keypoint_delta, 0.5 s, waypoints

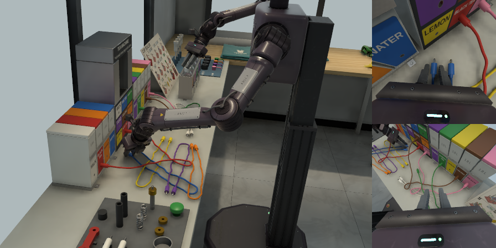R 30 606 1926, -50 74 -44, -66 0 75, 24. L -192 835 1427, -35 82 46, 80 1 60, 24. Base. Camera 1620, 2 44 90, 100 -5 0

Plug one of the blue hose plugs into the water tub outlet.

R499500500 L500501500480501485519501514 B500500500
